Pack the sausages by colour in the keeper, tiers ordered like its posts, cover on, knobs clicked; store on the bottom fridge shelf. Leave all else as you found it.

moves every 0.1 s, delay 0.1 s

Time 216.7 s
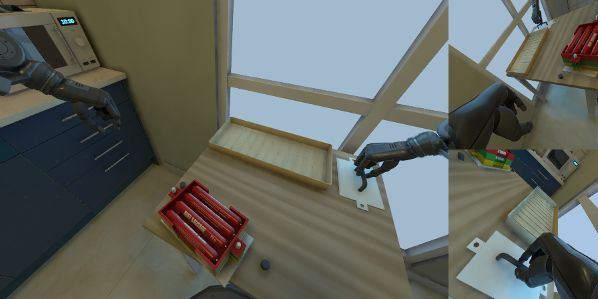C545 R620610332500600500409500541002t515533625i516557627m507543574r490540566l478539560e636556249 L419573344500600499409500459012t515472625i515435626m506456574r490460566l479461560e380557270 E497535

Rt501514495i502487495
Rt501513496m500500497r500500497
Rm500500497r500500497l501500498
Rm500500497l501500498
R500497499m500500497r500500497l500500498
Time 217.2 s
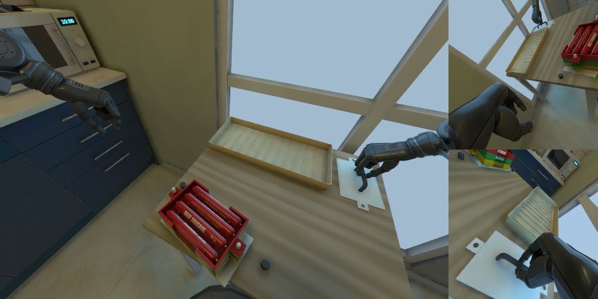C545 R620611332500600500409500541001t515534624i516556625m507543570r490540562l479539556e636556249 L419573344500600499409500459012t515472625i515435626m506456574r490460566l479461560e380557270 E497535

Rm500500497r500501497l500500498
hold
R499494499m500500497r500501498l500501498
R499487499
R499479499
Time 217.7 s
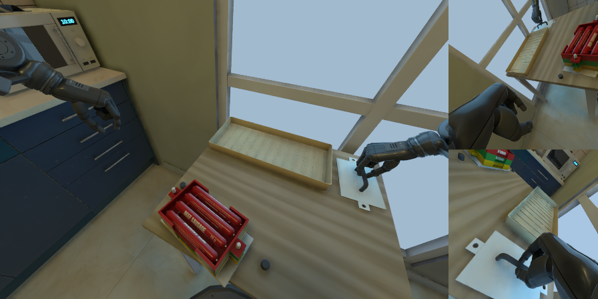C545 R620610332500600500409500541001t515534624i516556625m507544566r490541558l479540553e636556249 L419573344500600499409500459012t515472625i515435626m506456574r490460566l479461560e380557270 E497535

R499471499m500501498r500501499l500501498
R499469499
R499475499
R499484499t502513496r499501499
R499492499
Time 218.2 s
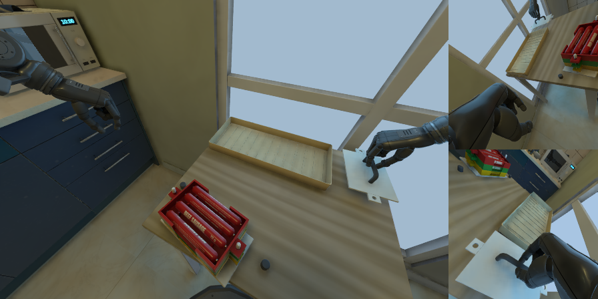C545 R620598332500600500409500541001t515534624i516556625m507545563r490542557l478541551e636555249 L419573344500600499409500459012t515472625i515435626m506456574r490460566l479461560e380557270 E497535

hold
hold
R489496496500497500500
R477493492500494500500
R465490488501491500500
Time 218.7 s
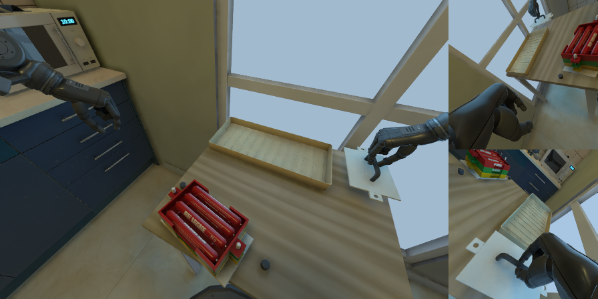C545 R618595331500600500408500540001t515534624i516556625m507545563r490542556l478541551e636554249 L419573344500600499409500459012t515472625i515435626m506456574r490460566l479461560e379557270 E497535

R457488486501488500500
R453487484500486500500
R452487483500486500500e499495505
R451487483500486500500e499493506
R451486484500486500500
